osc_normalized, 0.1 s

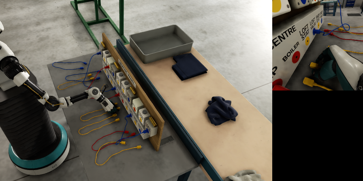R 523 -607 14, 62 -18 -77, -28 -96 0, 12, tips 15 27 124, 15 66 125, 7 43 74, -10 40 66, -21 39 60. Base. Camera -224 -1583 1506, 48 50 -72, 75 -66 4

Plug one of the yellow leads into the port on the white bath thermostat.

[0.000, 0.000, 0.000, 0.000, 0.000, 0.000, 0.84, 0.001, 0.010, 0.000, 0.000, -0.011, 0.000, 0.000, 0.000, 0.000, 0.000, 0.000, 0.000, 0.000, 0.000, 0.000, 0.000, 0.000, 0.000]
